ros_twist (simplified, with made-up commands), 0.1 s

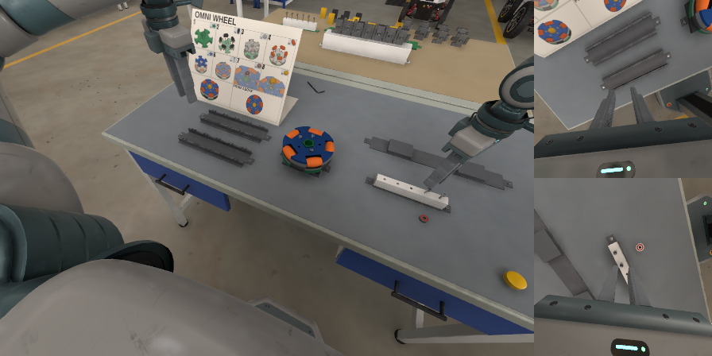R 600 -193 85, 0 1 -100, -83 55 0, 22. L 510 475 184, 0 0 -100, -30 -95 0, 35. Base. Camera 121 34 525, 54 27 -80, 45 -89 0

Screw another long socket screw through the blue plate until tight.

right_twist: {linear: {x: 0.000, y: 0.000, z: 0.000}, angular: {x: 0.00, y: 0.00, z: 0.00}}
right_gripper: {position: 0.022}
left_twist: {linear: {x: 0.000, y: 0.000, z: 0.000}, angular: {x: 0.00, y: 0.00, z: 0.00}}
left_gripper: {position: 0.035}
cmd_vel: {linear: {x: 0.000, y: 0.000}, angular: {z: 0.00}}
